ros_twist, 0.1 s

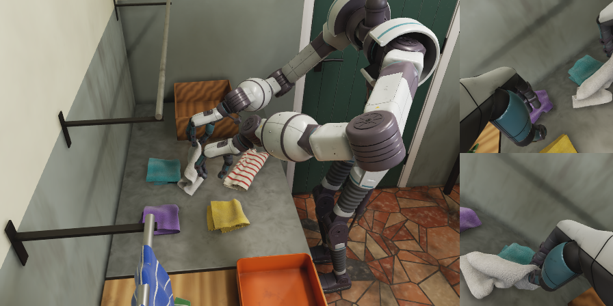R 683 -16 946, 31 0 -95, 95 2 31, 1, tips 21 43 154, 29 65 155, 6 65 155. L 627 246 989, 17 -2 -99, -98 12 -17, 36, tips 21 -30 153, 30 -86 155, 6 -87 154. Base. Camera 666 1351 1913, -7 -79 -60, -100 10 -1

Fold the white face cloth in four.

right_twist: {linear: {x: -0.041, y: -0.092, z: -0.061}, angular: {x: 0.00, y: 0.00, z: 0.00}}
right_gripper: {position: 0.000}
right_thumb: {thumb_x: 0.000, thumb_y: 0.000, thumb_z: 0.000}
right_index: {index_x: 0.000, index_y: 0.000, index_z: 0.000}
right_middle: {middle_x: 0.000, middle_y: 0.000, middle_z: 0.000}
left_twist: {linear: {x: -0.001, y: -0.085, z: -0.030}, angular: {x: 0.00, y: 0.00, z: 0.00}}
left_gripper: {position: 0.036}
left_thumb: {thumb_x: 0.000, thumb_y: 0.000, thumb_z: 0.000}
left_index: {index_x: 0.000, index_y: 0.000, index_z: 0.000}
left_middle: {middle_x: 0.000, middle_y: 0.000, middle_z: 0.000}
cmd_vel: {linear: {x: 0.000, y: 0.000}, angular: {z: 0.00}}
